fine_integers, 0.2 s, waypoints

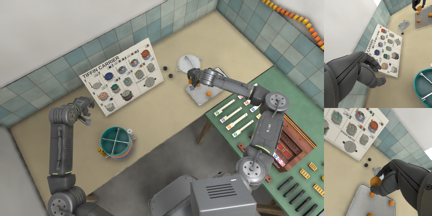R 572 -380 985, 0 0 -100, 99 -15 0, 15, tips 12 20 104, 13 58 105, 5 37 53, -8 34 48, -18 34 43. L 653 138 1132, 0 0 -100, -70 71 0, 24, tips 13 -21 104, 17 -57 105, 4 -58 105, -10 -58 102, -23 -60 92. Base. Camera 185 76 2026, 31 -21 -93, -57 -82 0
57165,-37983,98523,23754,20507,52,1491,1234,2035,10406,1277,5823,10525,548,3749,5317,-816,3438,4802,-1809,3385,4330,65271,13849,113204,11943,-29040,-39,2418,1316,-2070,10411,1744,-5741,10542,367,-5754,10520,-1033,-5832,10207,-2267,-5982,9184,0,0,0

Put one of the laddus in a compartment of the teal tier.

56697,-31843,101526,23674,20619,48,0,1287,2892,10231,1377,4923,10325,548,3752,5303,-823,3452,4791,-1808,3485,4230,65289,13881,113201,11946,-29041,-33,2433,1313,-2077,10411,1746,-5737,10543,368,-5765,10523,-1035,-5824,10230,-2283,-5921,9186,-6,4,-5
